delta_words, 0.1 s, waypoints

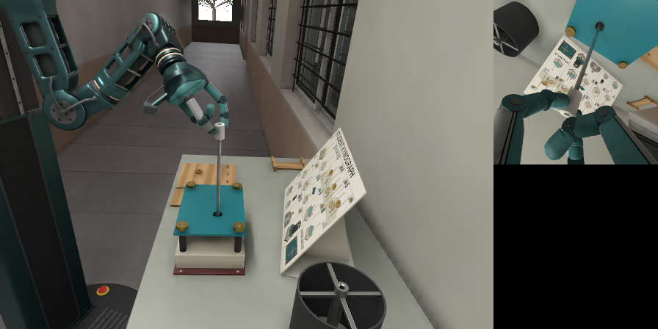R -55 241 666, 58 81 2, -5 1 100, 22, tips 0 -18 144, -19 -11 99, -16 9 153. Base. Camera 586, 3 44 90, 100 -6 0

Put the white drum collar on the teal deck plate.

R up 1 away 1 ccw 1 close 15t500508495i500500501m514492493 B500500500
